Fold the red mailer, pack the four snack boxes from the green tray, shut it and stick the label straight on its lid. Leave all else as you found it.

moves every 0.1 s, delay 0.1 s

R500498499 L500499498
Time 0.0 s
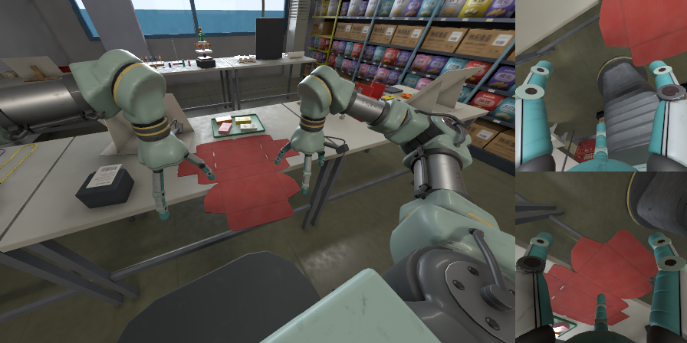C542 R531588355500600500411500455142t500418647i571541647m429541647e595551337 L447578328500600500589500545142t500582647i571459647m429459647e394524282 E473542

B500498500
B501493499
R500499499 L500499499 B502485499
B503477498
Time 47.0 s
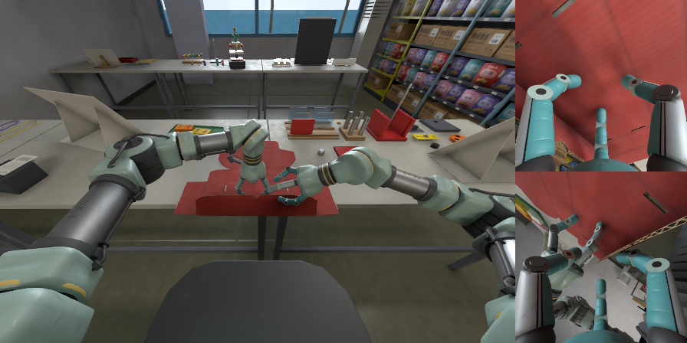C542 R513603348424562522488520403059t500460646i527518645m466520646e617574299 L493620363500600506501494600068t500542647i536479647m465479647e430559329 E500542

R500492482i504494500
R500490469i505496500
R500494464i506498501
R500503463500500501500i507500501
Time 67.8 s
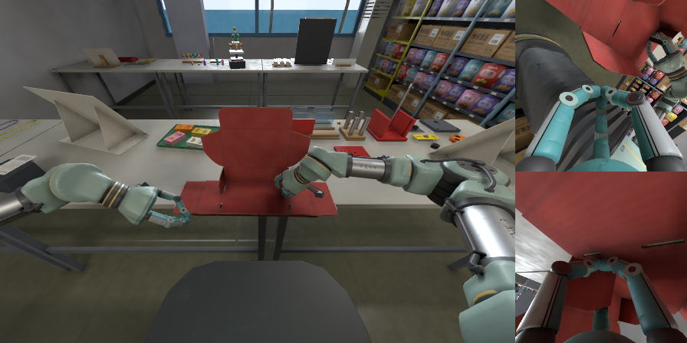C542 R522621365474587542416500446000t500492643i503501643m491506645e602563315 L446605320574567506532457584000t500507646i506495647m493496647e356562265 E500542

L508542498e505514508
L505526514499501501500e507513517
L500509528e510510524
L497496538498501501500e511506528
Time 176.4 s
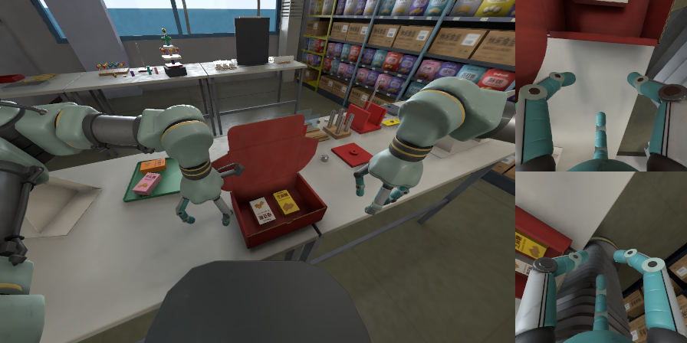C543 R570586323500600500546500411044t500470646i526515647m475515647e628532284 L463596320500600501586500449086t500551646i544475647m456474646e393536313 E500542

L443501513499464500500
L444502519500464501500
L445502521500463501500
L447502525500463501500
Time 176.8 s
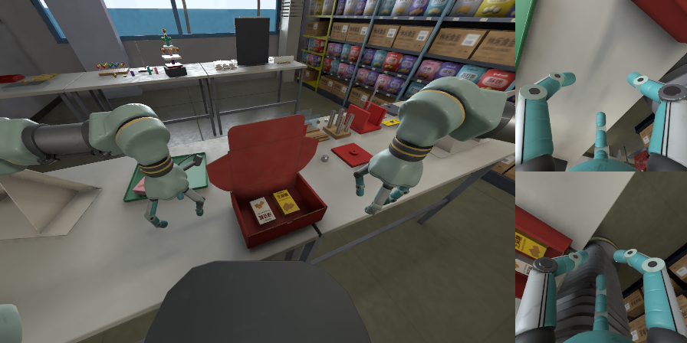C543 R570586323500600500546500411044t500470646i526515647m475515647e628532284 L443597324501600500600499492086t500551646i544475647m456474646e376539299 E500542

L451502530500463500500
L455503536500462500500
L459503541501462501500
L461503544501461501500
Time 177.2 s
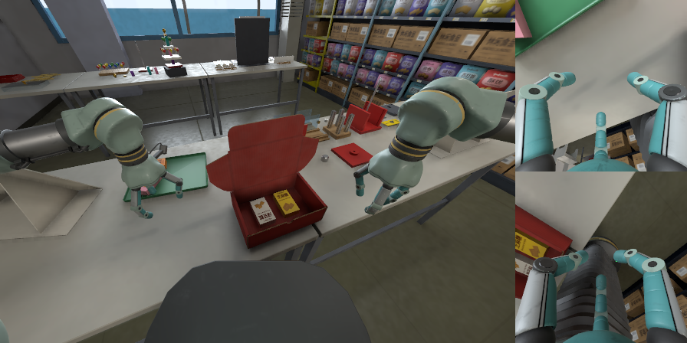C543 R570586323500600500546500411044t500470646i526515647m475515647e628532284 L424598334501600499592499538086t500551646i544475647m456474646e369542291 E500542

L463502544501461501500
L462502544500461501500
L463502544500462501500
L462503544501462501500
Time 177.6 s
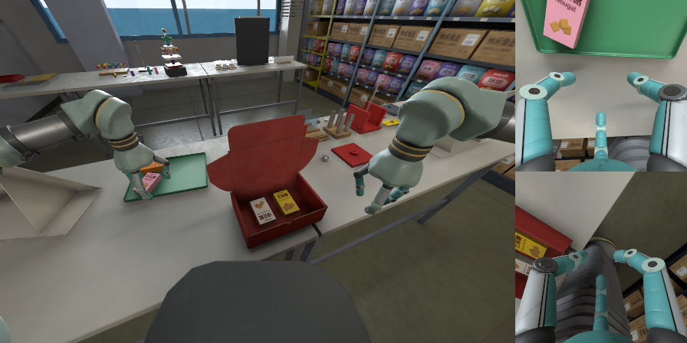C543 R570586323500600500546499411044t500470646i526515647m475515647e628532284 L410599351500600499563500578086t500551646i544475647m456474646e370543292 E500542

L462504543501463500500
L463510542501472500500
L467515539501483500500
L479513526501493501500
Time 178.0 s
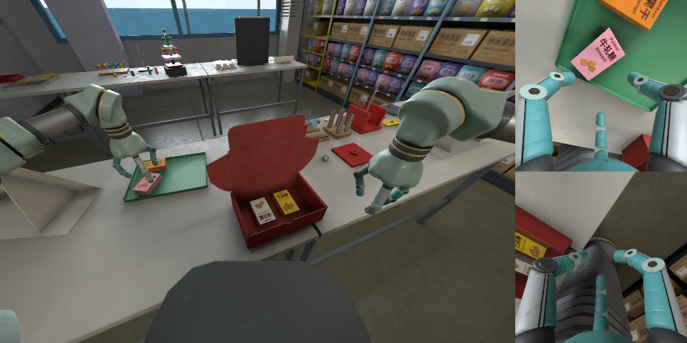C543 R570586323500600500546500411044t500470646i526515647m475515647e628532284 L396601367501600499523500597086t500551646i544475647m456474646e376545299 E500542

hold
L499500501501500501500
hold
hold
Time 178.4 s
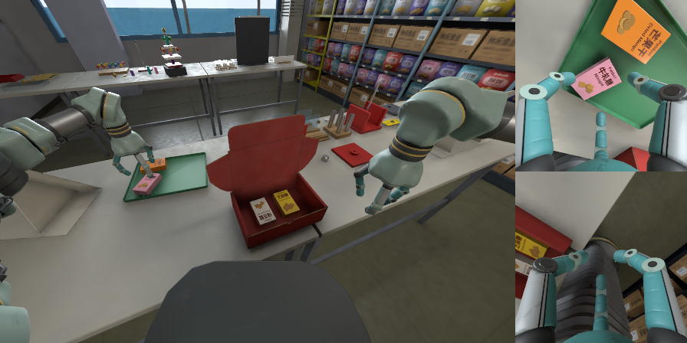C543 R570586323500600500546499411044t500470646i526515647m475515647e628532284 L391605373500600500516500599086t500551646i544475647m456474646e380547303 E500542

hold
hold
L501498500
L502498500
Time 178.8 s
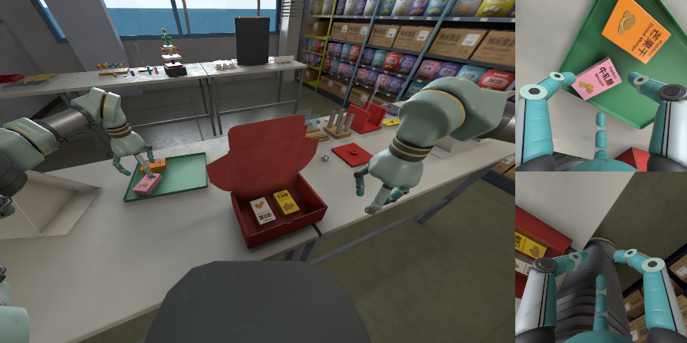C543 R570586323500600500546500411044t500470646i526515647m475515647e628532284 L390605373500600500516500599086t500551646i544475647m456474646e380547303 E500542

hold
hold
hold
L500511499500499500500
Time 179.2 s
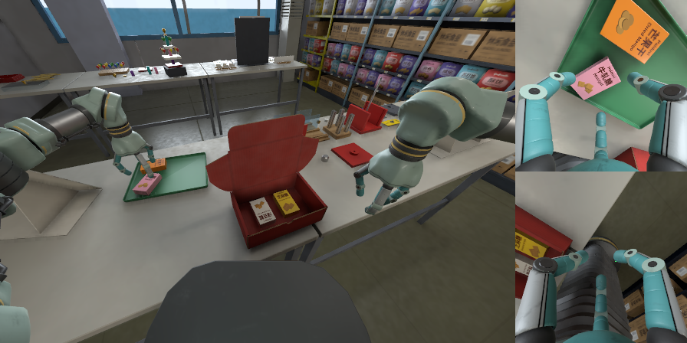C543 R570586323500600500546499411044t500470646i526515647m475515647e628532284 L391605374500600500516500599086t500551646i544475647m456474646e380547304 E500542

L500522499
L500529499500498500500
L500526500
L500522499
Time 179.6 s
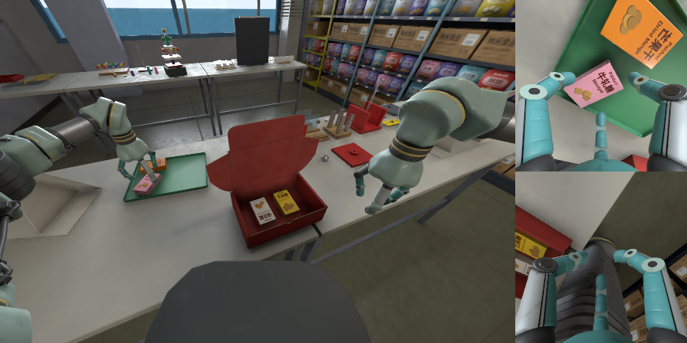C543 R570586323500600500546499411044t500470646i526515647m475515647e628532284 L391613374500600500515500599086t500551646i544475647m456474646e380550304 E500542

L501516499
L501509498
hold
L500500499
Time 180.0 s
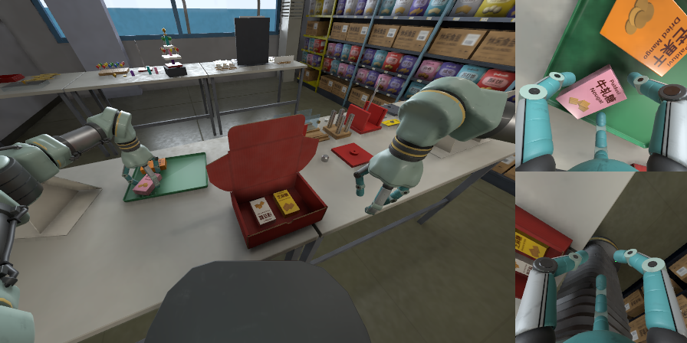C543 R570586323500600500546499411044t500470646i526515647m475515647e628532284 L391619374500600500514500599086t500551646i544475647m456474646e380554304 E500542

Lt500495500i496502500m504502500
L500499499m504503500
Lt500495500i496502500m504503500
Lt500495500i496502500m504503500
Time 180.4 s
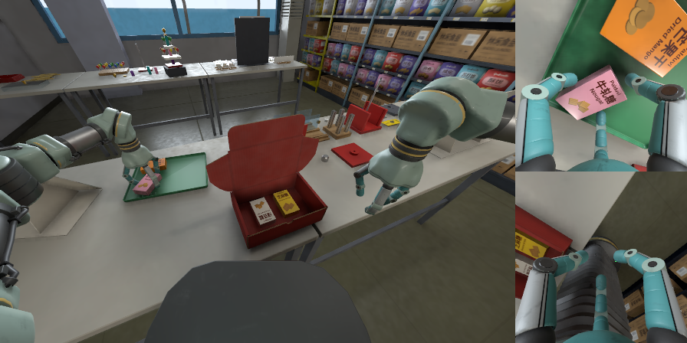C543 R570586323500600500546499411044t500470646i526515647m475515647e628532284 L391619374500600500514500599078t500547646i541477647m459476646e380554304 E500542

Lt500495500i496502500m504502500
Lt500495500i496503500m504502500
Lt500496500i496503500m504502500
Lt500496500i496503500m504502500
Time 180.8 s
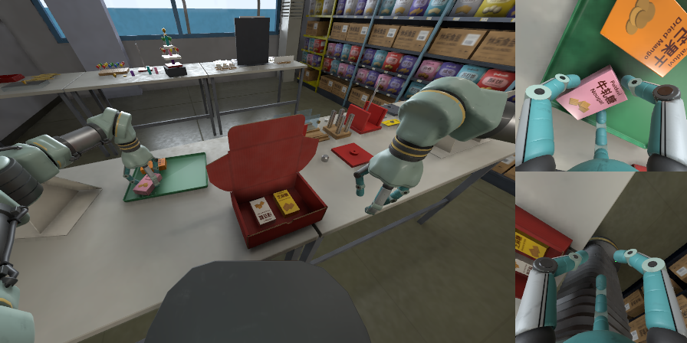C543 R570586323500600500546499411044t500470646i526515647m475515647e628532284 L391619374500600500514500599068t500541646i537479647m463479646e380554304 E500542

Lt500496500i495502500m504502500
Lt500496500i495502500m504502500
Lt500498500i497502500m503502500
Lt500495499i492505498m508505498
Lt500490497i486508495m514508496
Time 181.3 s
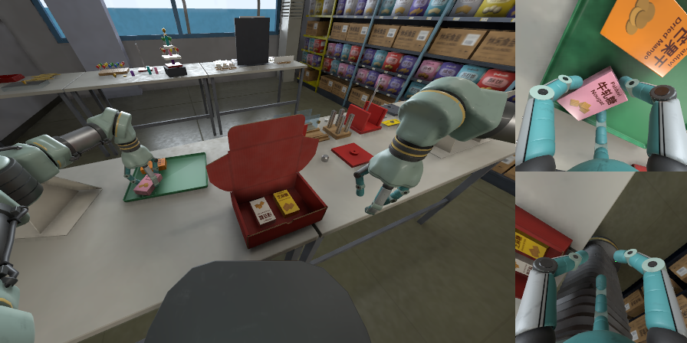C543 R570586323500600500546499411044t500470646i526515647m475515647e628532284 L391619374500600500514500599062t500538647i534481647m466480647e380554304 E500542

Lt500489497i485508495m514508496
L500497499i486507496m514507496
L500488499i487507496
L501478498
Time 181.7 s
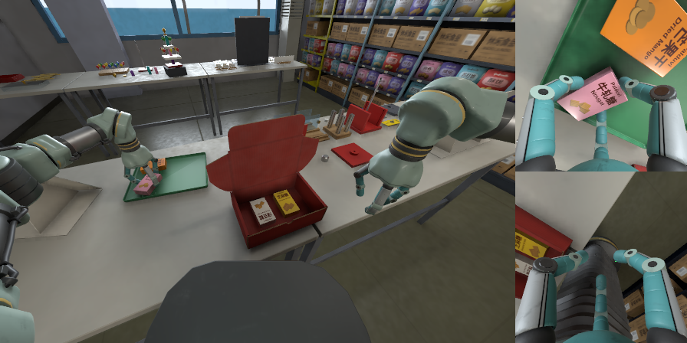C543 R570586323500600500546499411044t500470646i526515647m475515647e628532284 L391619374500600500514500599059t500537646i532481646m467481646e380554304 E500542

L505465493
L511458486500499500500
L522465473500497500500
L532478461500494500500
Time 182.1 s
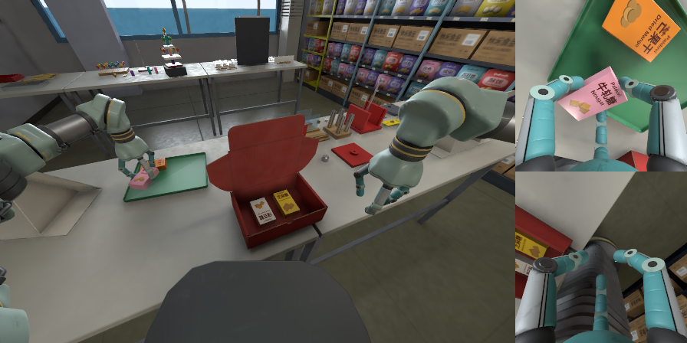C543 R570586323500600499546499411044t500470646i526515647m475515647e628532284 L393607371500600500514500599059t500537646i532481646m467481646e379549302 E500542

L539489453499492500500
L540491451499491500500
L541492451499492499500
L541492451500492499500
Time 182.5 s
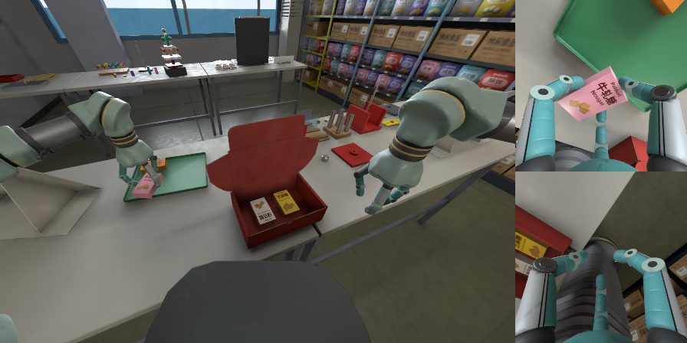C543 R570586323500600500546499411044t500470646i526515647m475515647e628532284 L407602355499600500504500600059t500537646i532481646m467481646e372547295 E500542

L541492451500492499500
L541491452499491500500
L541491453499491500500
L543492456499491500500
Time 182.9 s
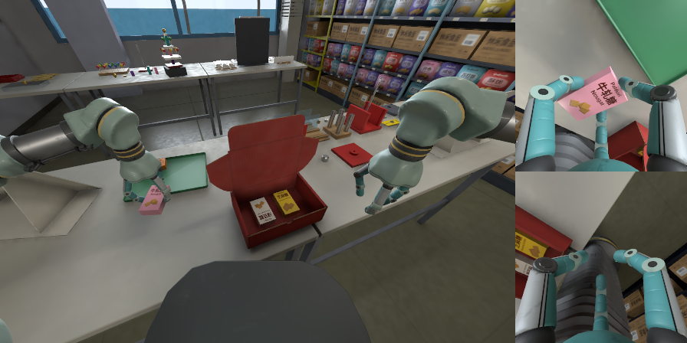C543 R570586323500600500546499411044t500470646i526515647m475515647e628532284 L422600338499600501494499600059t500537646i532481646m467481646e369547291 E500542

L548493463499491499500
L554493470499491499500
L558494475499491499500
L559494477500491500500
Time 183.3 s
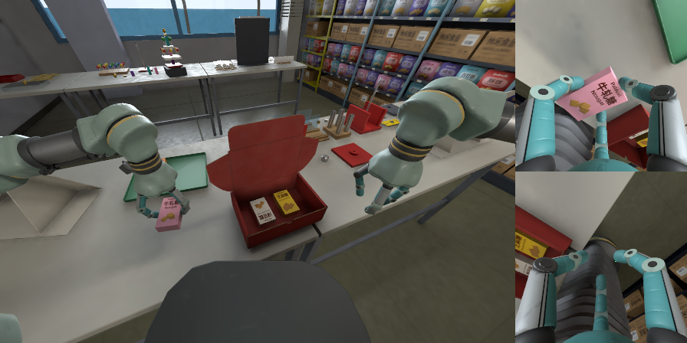C543 R570586323500600500546499411044t500470646i526515647m475515647e628532284 L439597325500600500482500598059t500537646i532481646m467481646e374548297 E500542

L559495483500491500500
L559495490500492500500
L559496500500492499500i488508497
L560496508501493500500
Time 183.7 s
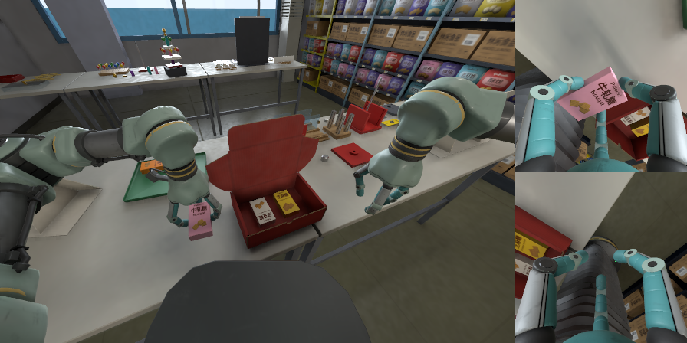C543 R570586323500600500546499411044t500470646i526515647m475515647e628532284 L461596320499600500472499596059t500537646i532481646m467481646e390549312 E500542

L559498514502493500500
L558498517502494500500
L554500520
L550501523502498500500
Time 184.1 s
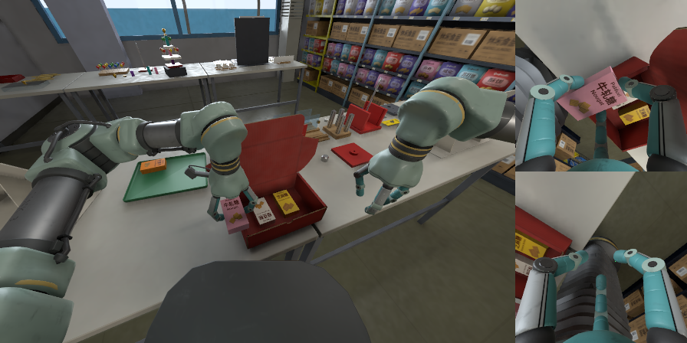C543 R570587323500600500546499411044t500470646i526515647m475515647e627532284 L482596325499600502464498593059t500537646i533482646m468481646e411549323 E500542

L547502525
L543502524502500500500i486506496
L529501516
L513500507
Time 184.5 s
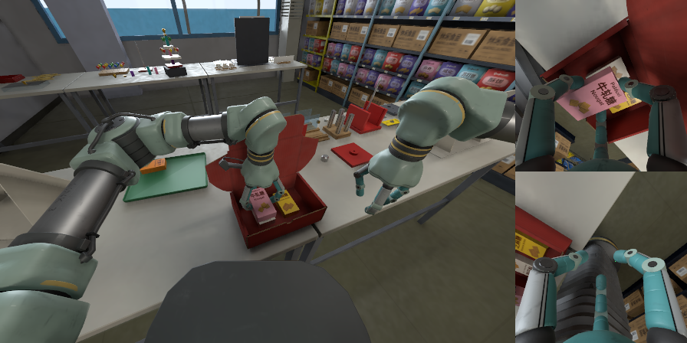C543 R570587323500600500546500411044t500470646i526515647m475515647e627532284 L499597334498600503463496593058t500536646i533482646m468481646e429547328 E500542

hold
hold
hold
hold
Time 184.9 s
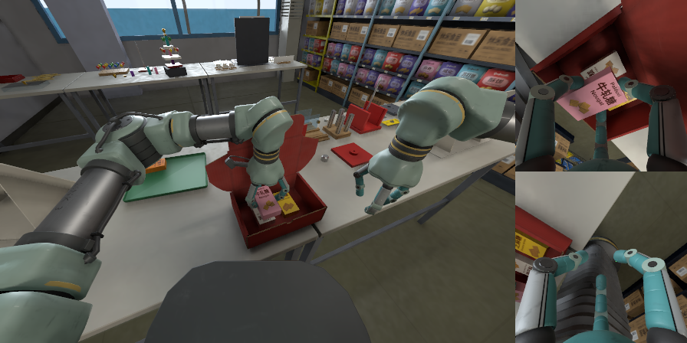C543 R570586323500600500546500411044t500470646i526515647m475515647e627532284 L501597336498600504463496593058t500536646i533482646m467481646e433547328 E500542

hold
hold
L498498498
hold
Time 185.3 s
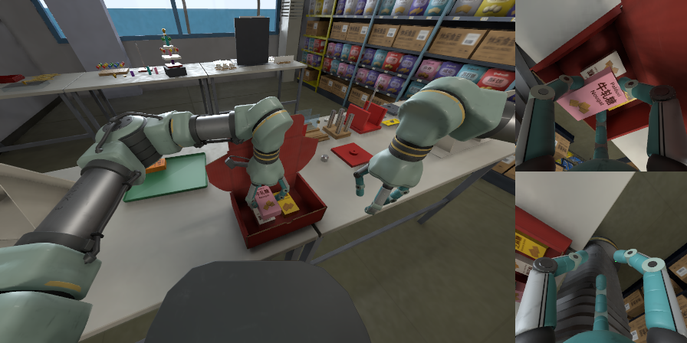C543 R570587323500600500546500411044t500470646i526515647m475515647e627532284 L501597335498600504463496593058t500536646i533482646m467481646e433547328 E500542

hold
hold
L499511499e501514501
L499523499
L499530499
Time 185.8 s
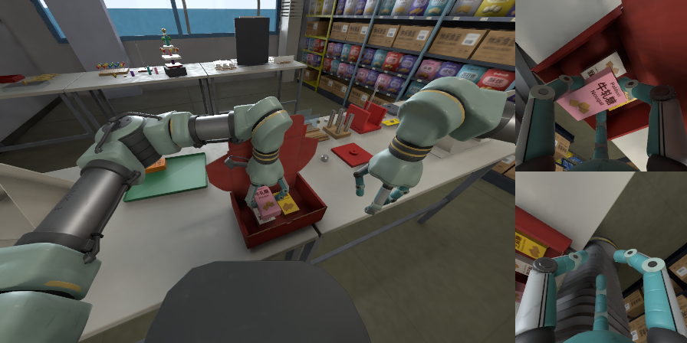C543 R570587323500600500546500411044t500470646i526515647m475515647e627532284 L501598335498600504463496593058t500536646i533482646m467481646e432548328 E500543

L499528499
L499522499
L499517499
L499513499
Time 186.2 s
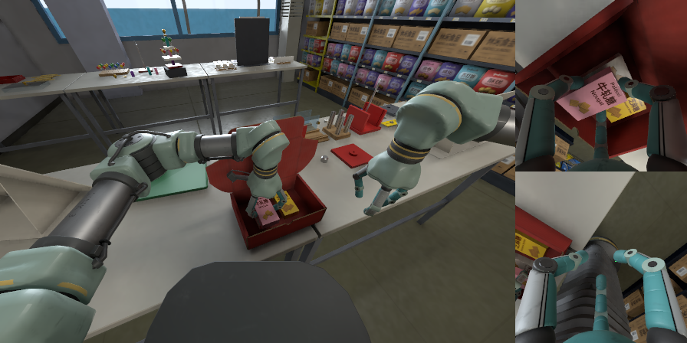C543 R570588323500600499546499411044t500470646i526515647m475515647e627533284 L501610335498600504463496593058t500536646i533482646m467481646e432558328 E500542

L499509499t500493498i489504497m510505497
L499505499t500498499i496502499m504502499
Lt500501500i501500500m499500500
Lt500502500i502499500m499499500
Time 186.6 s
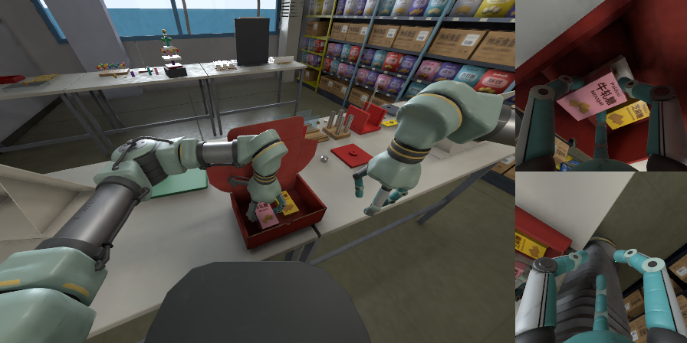C543 R570588323500600500546500411044t500470646i526515647m475515647e627533284 L501614335498600504463496593059t500537646i533482646m467481646e432560328 E500542

Lt500503500i503498500m498498500
Lt500504500i503498500m497498500
Lt500505500i504497500m496497500
hold
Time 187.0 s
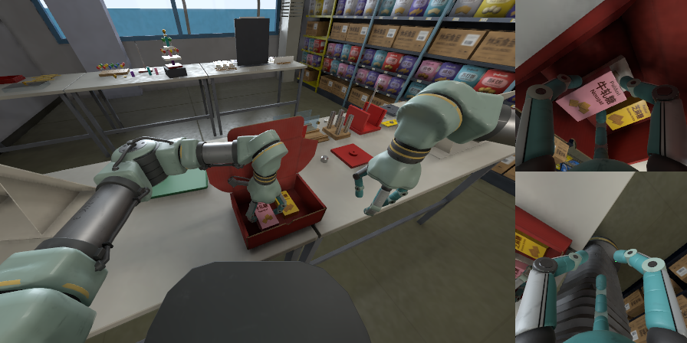C543 R570588323500600500546500411044t500470646i526515647m475515647e627533284 L501614335498600504463496593066t500540646i536480646m464479646e432561328 E500542

hold
Lt500502500
L499497499
L499487499
L498475498t500505500i504497500m496498500
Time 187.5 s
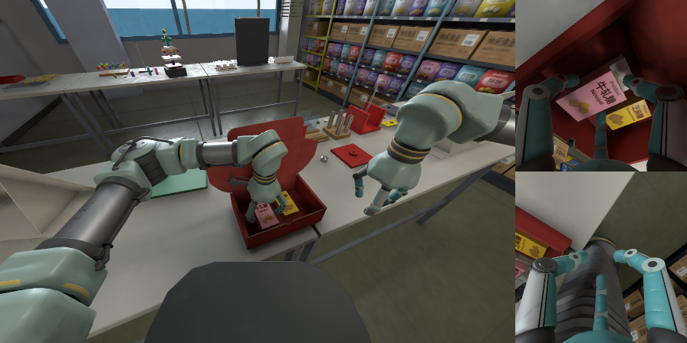C543 R570588323500600500546500411044t500470646i526515647m475515647e627533284 L501614335498600504463496593074t500545646i539478646m461477646e432560328 E500542

L493464495500498500500t500506500i505496500m494497500
L484461491500496499500i504497500
L469468482498493499500
L456479476497490499500
